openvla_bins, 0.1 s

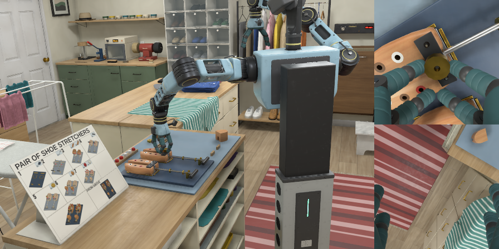R 357 -421 1979, 5 95 31, -99 8 -7, 112, tips 19 -66 131, 19 66 131, -19 66 131, -19 -66 131. L -114 118 1747, 5 95 31, 61 22 -76, 21, tips 18 19 131, 19 -18 131, -19 -9 128, -19 9 128. Base. Camera 1605, -5 -95 -31

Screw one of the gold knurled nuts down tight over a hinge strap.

128 128 128 128 128 128 255 128 128 128 128 128 128 128 128 128 128 128 128 128 128 128 127 127 128 17 128 130 128 128 124 129 128 126 128 128 129 128 128 128 128
